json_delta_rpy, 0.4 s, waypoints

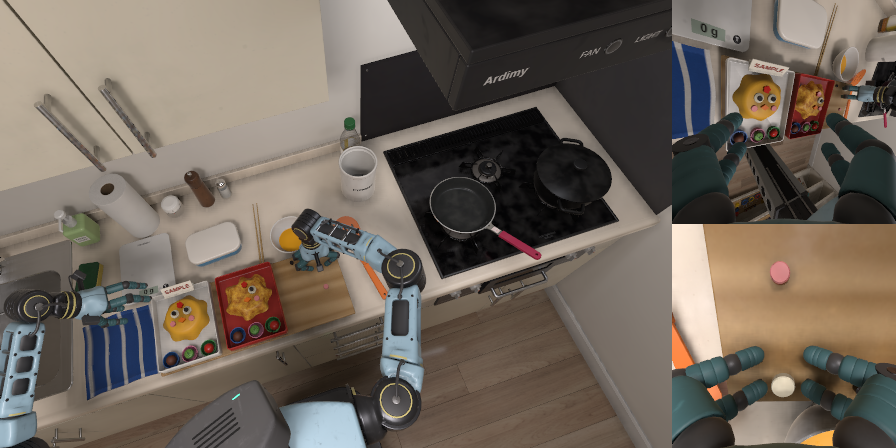R 525 -179 888, -14 0 -99, 0 100 0, 33, tips 18 -25 109, 19 25 109, -19 24 109, -19 -24 109. L 481 298 1111, 9 -52 -85, 15 -83 53, 86, tips 19 51 131, 19 -51 131, -19 -51 131, -19 51 131. Base. Camera 60 -159 2061, 44 -9 -89, -30 -95 -5

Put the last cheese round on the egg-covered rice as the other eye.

{"right": {"position": {"x": 0.0, "y": -0.4, "z": -1.9}, "rotation": {"roll": 0.0, "pitch": 0.1, "yaw": 0.0}, "grip": 0.21, "thumb": {"thumb_x": 0.0, "thumb_y": 5.0, "thumb_z": 0.0}, "index": {"index_x": 0.0, "index_y": -5.0, "index_z": 0.0}, "middle": {"middle_x": 0.0, "middle_y": -5.1, "middle_z": 0.9}, "ring": {"ring_x": 0.0, "ring_y": 4.9, "ring_z": 0.9}}, "left": {"position": {"x": 0.6, "y": -0.3, "z": -0.3}, "thumb": {"thumb_x": -0.1, "thumb_y": 0.2, "thumb_z": 0.0}, "index": {"index_x": 0.0, "index_y": -0.6, "index_z": -0.2}, "middle": {"middle_x": 0.0, "middle_y": -0.1, "middle_z": -0.2}, "ring": {"ring_x": 0.0, "ring_y": -0.3, "ring_z": -0.2}}, "base": {"forward": 0.0, "left": 0.1, "turn_left": 0.0}}
